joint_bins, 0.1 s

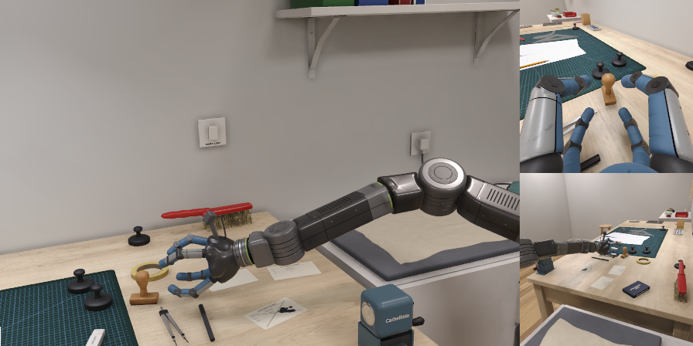R joints -119 -69 -117 69 34 -27 50, 764 -417 84, 84 -47 -27, -51 -51 -69, 65, tips 0 -41 146, 41 0 147, 0 41 147, -41 0 147. Camera 973 668 591, -35 -90 -26, -93 37 -4

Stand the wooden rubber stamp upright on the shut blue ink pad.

128 128 128 128 128 128 128 112 128 128 128 128 128 128 128 128 128 128 128 128
